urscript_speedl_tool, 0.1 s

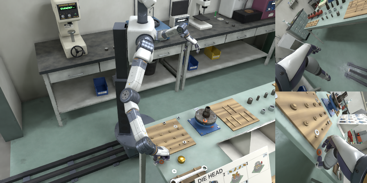R 134 1100 745, 14 97 -20, 83 0 56, 22, tips 17 21 106, 17 72 108, 6 44 74, -10 40 66, -22 39 59. L 466 891 1730, 0 100 0, -96 0 29, 96, tips 15 12 123, 21 -106 124, 4 -106 125, -13 -107 122, -28 -104 102. Base. Camera 1906, 0 61 79, 100 1 0

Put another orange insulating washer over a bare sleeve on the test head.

speedl(in_tool([0.008, 0.002, 0.014, 0.00, 0.00, 0.00]), a=5) # right
rq_move(197) # right
set_thumb([0.000, 0.000, 0.000]) # right
set_index([0.000, 0.000, 0.000]) # right
set_middle([0.000, 0.000, 0.000]) # right
set_ring([0.000, 0.000, 0.000]) # right
set_little([0.000, 0.000, 0.000]) # right
speedl(in_tool([0.000, 0.000, 0.000, 0.00, 0.00, 0.00]), a=5) # left
rq_move(0) # left
set_thumb([0.000, 0.000, 0.000]) # left
set_index([0.000, 0.000, 0.000]) # left
set_middle([0.000, 0.000, 0.000]) # left
set_ring([0.000, 0.000, 0.000]) # left
set_little([0.000, 0.000, 0.000]) # left
set_base([0.000, 0.000, 0.00])
